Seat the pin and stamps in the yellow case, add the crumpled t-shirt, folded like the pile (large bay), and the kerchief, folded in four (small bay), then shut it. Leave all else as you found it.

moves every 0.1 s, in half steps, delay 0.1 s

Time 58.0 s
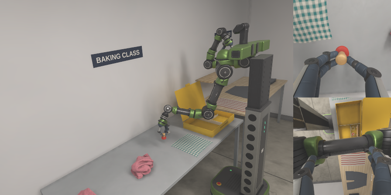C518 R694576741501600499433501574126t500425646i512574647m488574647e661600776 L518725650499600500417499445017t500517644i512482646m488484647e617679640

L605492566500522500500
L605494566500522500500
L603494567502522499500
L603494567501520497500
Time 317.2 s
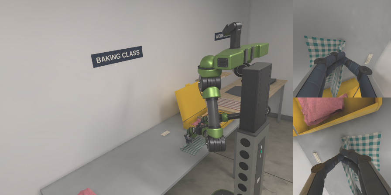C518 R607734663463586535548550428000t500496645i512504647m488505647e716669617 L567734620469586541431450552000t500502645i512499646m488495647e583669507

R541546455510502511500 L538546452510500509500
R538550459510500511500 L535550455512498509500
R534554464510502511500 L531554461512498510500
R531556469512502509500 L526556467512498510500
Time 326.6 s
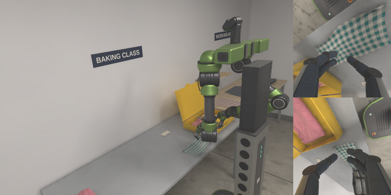C518 R637722657458589518530533410022t500480645i512520646m488519647e724643579 L596736634498596529402503482024t500521645i512480647m488480646e587672540

L531516561486462490500
L528516560485462488500
L528516560485462488500
L528516560485462488500
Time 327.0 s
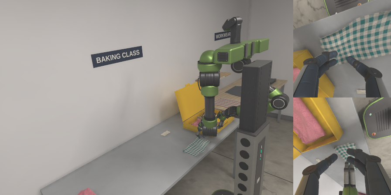C518 R637722657458589518530533410022t500480645i512520646m488519647e724643579 L602739646499598519410507456024t500521645i512480647m488480646e594671564

L530514559486462490500
L530514559486462490500
L529514557486462490500
L526514554486464490500
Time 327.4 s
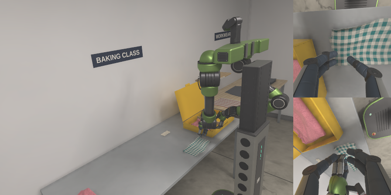C518 R637722657458589518530533410022t500480645i512520646m488519647e724643579 L607742655501599511421507439024t500521645i512480647m488480646e598668578

L518508538489474493500
hold
hold
hold
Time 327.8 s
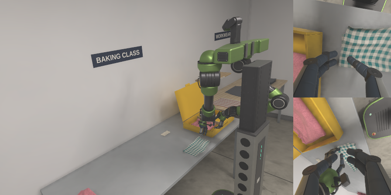C518 R637722657458589518530532410022t500480645i512520646m488519647e724643579 L610744663503600504433506426024t500521645i512480647m488480646e601662593

hold
hold
hold
R507512483492498495500
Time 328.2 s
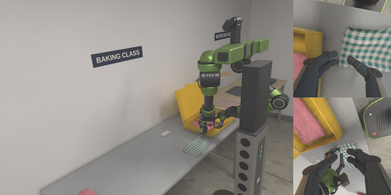C518 R637722657458589518530533410022t500480645i512520646m488519647e724643579 L610744662504600504433506426024t500521645i512480647m488480646e601662593

R514524467483498487500 L499500498
R519532453474496482500
R521532448473494478500
R523530445473494478500
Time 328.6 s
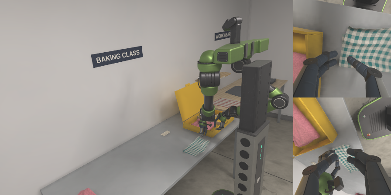C518 R640727651464593508533521408022t500480645i512520646m488519647e727643583 L610744663504600504433506426024t500521645i512480647m488480646e601662593

R525526444473494478500
R526522444471494479500
R526518444471494479500
R528516443471494479500
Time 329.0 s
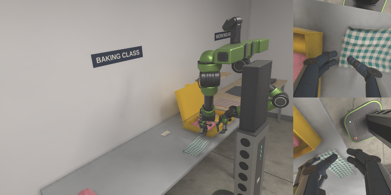C518 R645731642477597491538501407022t500480645i512520646m488519647e730643588 L610744663504600504433506426024t500521645i512480647m488480646e601662593

R527514446474494480500
R520508461482496485500
hold
hold
